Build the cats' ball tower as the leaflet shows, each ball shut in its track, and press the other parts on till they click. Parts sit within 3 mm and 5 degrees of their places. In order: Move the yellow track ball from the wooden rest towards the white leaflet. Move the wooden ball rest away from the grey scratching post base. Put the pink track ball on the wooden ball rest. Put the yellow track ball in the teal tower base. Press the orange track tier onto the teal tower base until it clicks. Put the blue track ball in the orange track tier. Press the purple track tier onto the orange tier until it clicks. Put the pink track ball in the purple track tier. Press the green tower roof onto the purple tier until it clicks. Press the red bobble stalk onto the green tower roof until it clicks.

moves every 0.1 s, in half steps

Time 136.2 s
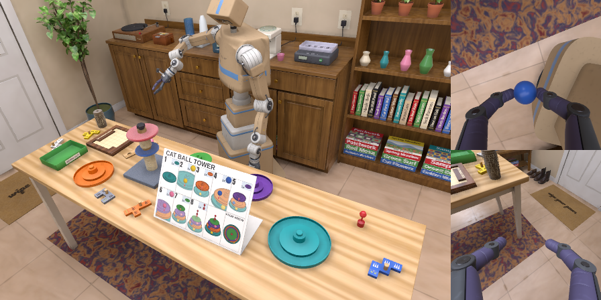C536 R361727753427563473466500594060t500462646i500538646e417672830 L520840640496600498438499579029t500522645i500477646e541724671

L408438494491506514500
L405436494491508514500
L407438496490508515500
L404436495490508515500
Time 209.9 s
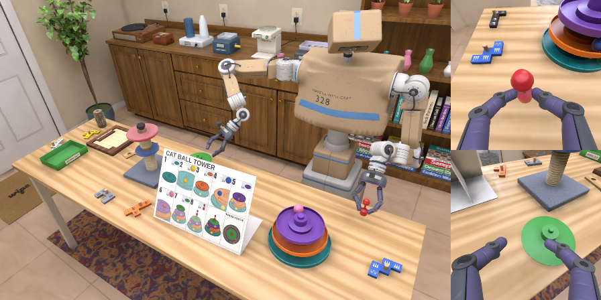C536 R467731571430562465456501590057t500463646i500537647e494657643 L616731461462569439415500553018t500516645i500481646e686724528

hold
hold
R502496502
R500496504
R491496515
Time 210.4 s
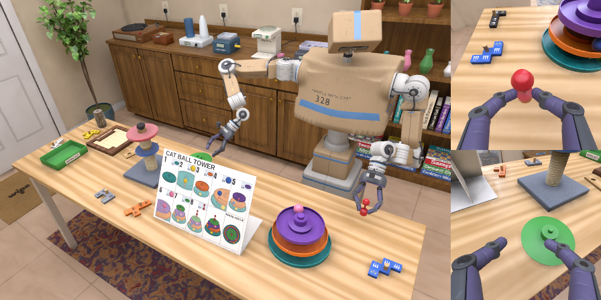C536 R467731571430562465456501590057t500463646i500537647e494657644 L616731461462569439415500553018t500516645i500481646e685724528

R479498528
R460506544
R447514552
R443530536
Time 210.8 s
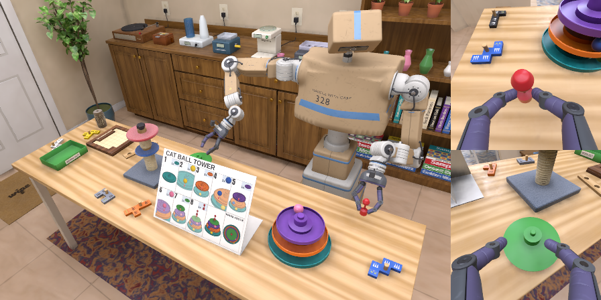C536 R458734580430562465456500590057t500463646i500537647e499657654 L616730462462569439415500553018t500516645i500481646e685724528

R453542509
R465544491
R477534490t500505500i500495500
R485526493
